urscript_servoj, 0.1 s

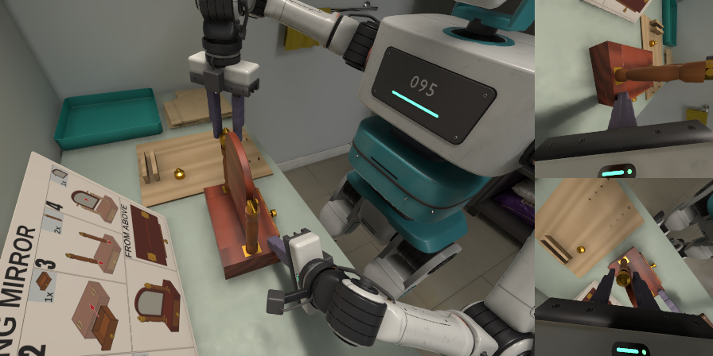R joints 110 48 -96 107 -75 95 20, 429 -214 1036, 1 0 -100, -63 78 0, 41. L joints 19 17 -21 107 -109 88 37, 407 2 879, -2 -80 -60, -2 -60 80, 0. Torso joints 362. Base. Camera 576 244 1367, -35 -62 -70, -89 45 6
servoj([1.9239, 0.8444, -1.6670, 1.8688, -1.3022, 1.6602, 0.3474]) # right
rq_move(173) # right
servoj([0.3351, 0.3022, -0.3600, 1.8665, -1.8965, 1.5358, 0.6475]) # left
rq_move(255) # left
set_torso([0.362])
set_base([0.000, 0.000, 0.0000])

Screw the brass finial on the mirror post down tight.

servoj([1.9094, 0.8462, -1.6517, 1.8620, -1.3102, 1.6681, 0.2023]) # right
rq_move(163) # right
servoj([0.3343, 0.2993, -0.3733, 1.8529, -1.9186, 1.5318, 0.6445]) # left
